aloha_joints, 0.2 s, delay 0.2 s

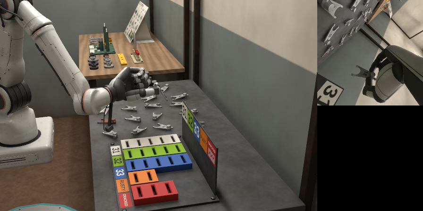R joints 41 9 135 78 97 91, 609 -137 204, 99 -12 7, 12 99 -1, 7, tips 25 46 154, 25 85 156, 9 64 89, -14 61 80, -31 59 72. Torso joints 392. Base. Camera 311 -1409 665, 20 90 -38, 97 -23 -2
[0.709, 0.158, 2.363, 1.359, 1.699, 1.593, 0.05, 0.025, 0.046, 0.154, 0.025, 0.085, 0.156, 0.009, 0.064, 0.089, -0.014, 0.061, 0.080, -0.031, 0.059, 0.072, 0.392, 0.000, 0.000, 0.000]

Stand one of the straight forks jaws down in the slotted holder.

[0.750, 0.197, 2.236, 1.254, 1.592, 1.848, 0.00, 0.026, 0.057, 0.150, 0.027, 0.075, 0.152, 0.009, 0.064, 0.089, -0.014, 0.061, 0.080, -0.030, 0.059, 0.073, 0.392, 0.000, 0.000, 0.000]
